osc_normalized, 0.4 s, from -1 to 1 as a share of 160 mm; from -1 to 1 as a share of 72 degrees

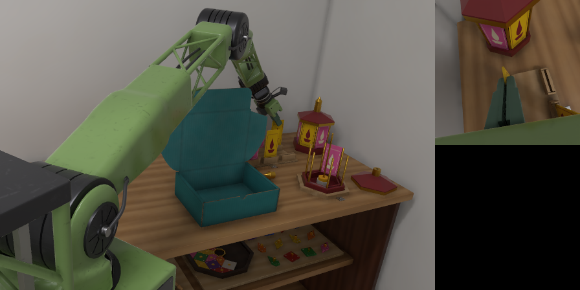R 1243 103 114, 50 -36 -79, -54 -84 4, 2. Base. Camera -297 -432 681, 82 43 -39, 50 -86 9

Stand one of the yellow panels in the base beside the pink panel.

[-0.019, -0.021, 0.196, 0.000, 0.000, 0.000, 1.00, 0.000, 0.000, 0.000]
